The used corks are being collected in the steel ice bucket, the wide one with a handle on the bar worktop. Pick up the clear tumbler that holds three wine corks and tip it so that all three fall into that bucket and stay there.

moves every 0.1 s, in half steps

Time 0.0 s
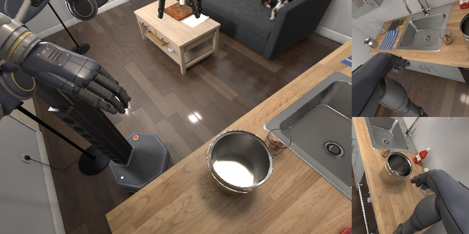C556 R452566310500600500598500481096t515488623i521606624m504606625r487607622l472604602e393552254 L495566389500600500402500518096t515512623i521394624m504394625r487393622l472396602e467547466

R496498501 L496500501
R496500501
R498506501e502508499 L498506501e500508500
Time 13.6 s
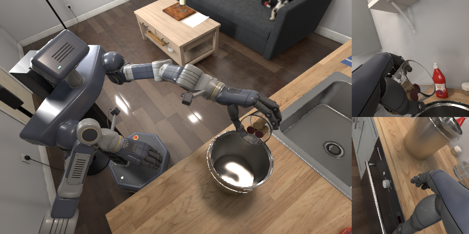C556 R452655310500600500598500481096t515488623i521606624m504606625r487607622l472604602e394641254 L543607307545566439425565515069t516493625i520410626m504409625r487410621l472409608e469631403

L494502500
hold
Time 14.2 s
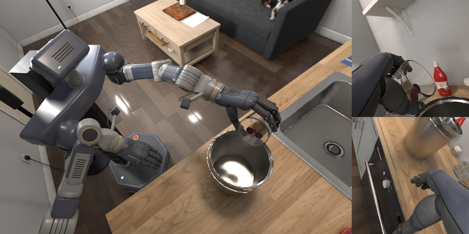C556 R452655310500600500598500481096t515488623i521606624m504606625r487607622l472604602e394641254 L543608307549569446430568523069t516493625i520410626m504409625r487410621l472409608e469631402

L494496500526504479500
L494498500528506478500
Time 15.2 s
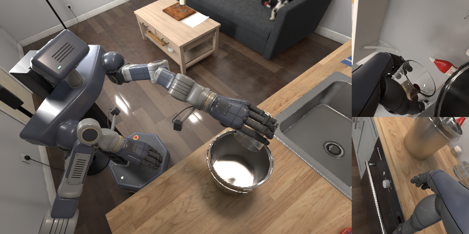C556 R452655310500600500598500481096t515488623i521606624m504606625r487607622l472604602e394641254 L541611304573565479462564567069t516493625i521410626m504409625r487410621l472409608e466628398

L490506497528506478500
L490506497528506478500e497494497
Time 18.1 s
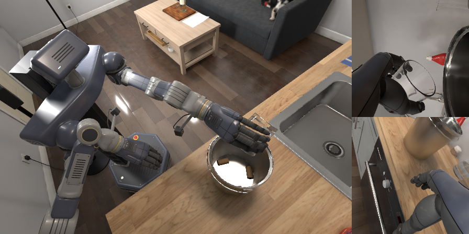C556 R452655310500600500598500481096t515488623i521606624m504606625r487607622l472604602e394641254 L540612303585552494478546586069t516493625i521409626m504409625r488410621l472409608e461642385

L500492506472492522500
L501490508472492522500
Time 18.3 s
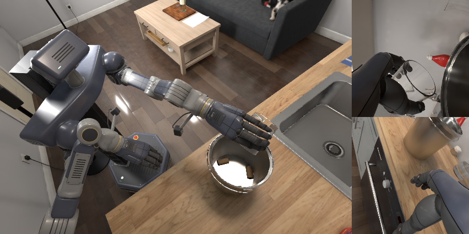C556 R452655310500600500598500481096t515488623i521606624m504606625r487607622l472604602e394641254 L540612304581559491471553580069t516493625i521409626m504409625r488410621l472409608e461641385

L503488507471492520500
L504488509471492520500
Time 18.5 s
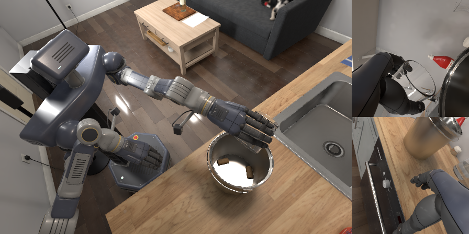C556 R452655310500600500598500481096t515488623i521606624m504606625r487607622l472604602e394641254 L541611304576563486464559573069t516493625i521409626m504409625r488410621l472409608e461640384

L504490509472494522500
L504488511472494522500
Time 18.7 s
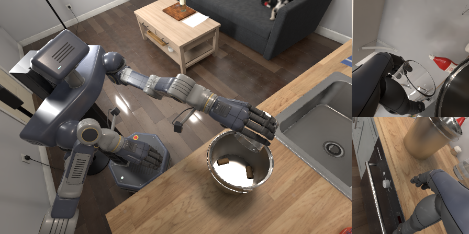C556 R452655310500600500598500481096t515488623i521606624m504606625r487607622l472604602e394641254 L541611304571568481458563565069t516493625i521409626m504409625r488410621l472409608e460639384

L504488509472494522500
L504488509471492520500
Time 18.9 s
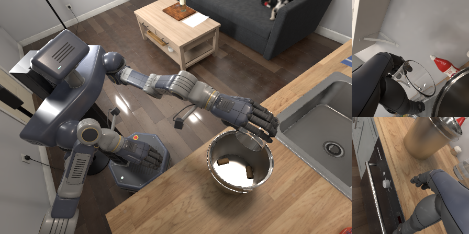C556 R452655310500600500598500481096t515488623i521606624m504606625r487607622l472604602e394641254 L542610305566571475451566557069t516493625i521409626m504409625r488410621l472409608e460638385

L504490511471492520500
L504490511472494522500
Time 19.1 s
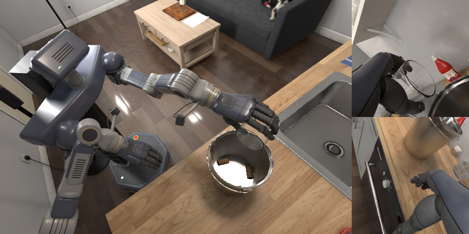C556 R452655310500600500598500481096t515488623i521606624m504606625r487607622l472604602e394641254 L542609305561573468444567548069t515493625i521409626m504409625r488410621l472409608e460637385

L504490511472494522500
L502490510471494520500
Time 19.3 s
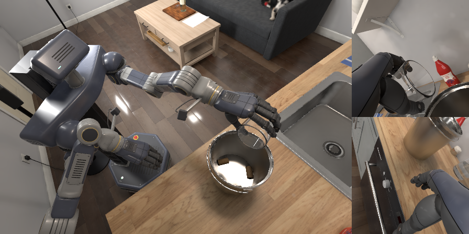C556 R452655310500600500598500481096t515488623i521606624m504606625r487607622l472604602e394641254 L543608306555574461437567539069t515493625i521409626m504409625r488410621l472409608e460636385

L502492510471494520500t500480499i500511500r500502500
L501494508472494522500
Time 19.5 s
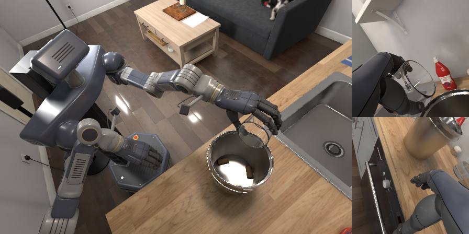C556 R452655310500600500598500481096t515488623i521606624m504606625r487607622l472604602e394641254 L543608306550573454431566530069t515493625i521410626m504409625r488410621l472409608e461637386

L501494508472494522500
L511486517471492520500
